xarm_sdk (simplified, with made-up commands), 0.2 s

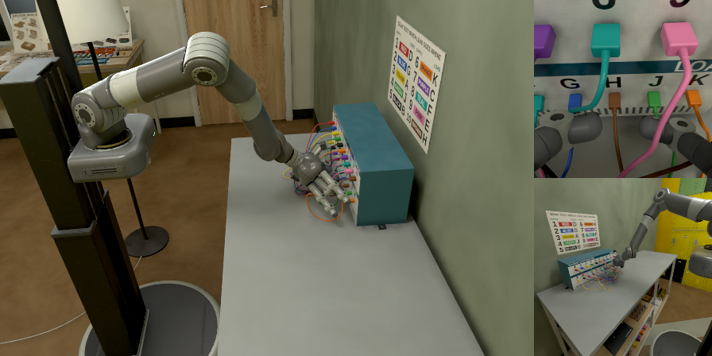R 753 7 80, 79 -4 -61, -9 -99 -5, 31, tips 0 -31 158, 30 123 159, 0 24 160, -30 124 157. Base. Camera 477 -1133 893, 3 83 -55, 100 -7 -5
arm.set_servo_cartesian([753.4, 6.6, 80.4, -175.2, -52.6, -9.0])
arm.set_gripper_position(174)
arm.move_thumb(0.0, -30.6, 157.9)
arm.move_index(30.3, 122.8, 158.8)
arm.move_middle(0.0, 23.9, 160.1)
arm.move_ring(-30.3, 124.4, 157.3)
base.move(0.0, 0.0, 0.0)

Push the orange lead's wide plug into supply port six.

arm.set_servo_cartesian([752.8, 3.7, 80.2, -175.2, -52.6, -9.1])
arm.set_gripper_position(234)
arm.move_thumb(0.0, -37.6, 157.9)
arm.move_index(30.3, 124.8, 156.8)
arm.move_middle(0.0, 29.9, 160.1)
arm.move_ring(-30.3, 124.4, 157.4)
